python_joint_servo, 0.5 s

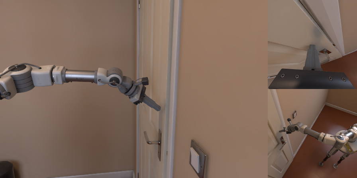R joints -22 72 -81 73 89 37 -154, 758 -242 1196, 65 -44 -62, -75 -25 -61, 0. Torso joints 431. Camera 72 -624 1466, 78 58 -23, 60 -80 0
arm.servo_j([-0.390, 1.255, -1.412, 1.275, 1.558, 0.653, -2.683])
arm.gripper.move(0.000)
torso.move(0.431)

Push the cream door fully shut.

arm.servo_j([-0.295, 1.294, -1.415, 1.138, 1.554, 0.668, -2.607])
torso.move(0.430)
